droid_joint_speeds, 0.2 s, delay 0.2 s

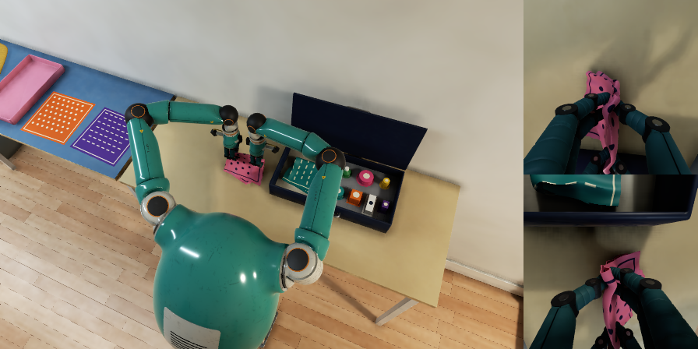R joints 125 29 -86 82 -76 83 76, 478 72 74, -5 0 -100, -100 -4 5, 0, tips 0 -10 146, 12 3 146, -12 3 147. L joints 124 70 -95 110 -75 77 65, 474 179 74, -5 -1 -100, 100 3 -5, 0, tips 0 9 146, 12 -7 147, -12 -7 147. Torso joints 383. Base. Camera -222 -286 1329, 45 22 -87, 38 -92 -4

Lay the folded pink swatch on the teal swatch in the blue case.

[0.36, 0.16, 0.24, 0.22, 0.27, 0.27, 0.28, 1.00, 0.000, 0.000, 0.000, 0.000, 0.000, 0.000, 0.000, 0.000, 0.000, 0.48, 0.19, 0.18, 0.16, 0.38, 0.36, 0.08, 1.00, 0.000, 0.000, 0.000, 0.000, 0.000, 0.000, 0.000, 0.000, 0.000, -0.003, 0.000, 0.000, 0.00]
